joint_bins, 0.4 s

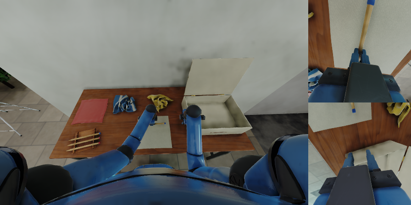R joints 2 -3 126 -1 -107 -92, 447 -235 184, 27 -4 -96, 96 0 27, 40. L joints -28 17 77 0 -95 -63, 489 2 49, -1 0 -100, -100 0 1, 11. Torso joints 756. Base. Camera 104 -3 874, 60 -2 -80, -4 -100 0

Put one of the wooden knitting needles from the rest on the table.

128 128 128 128 128 128 109 123 133 113 128 138 133 20 128 128 128 128
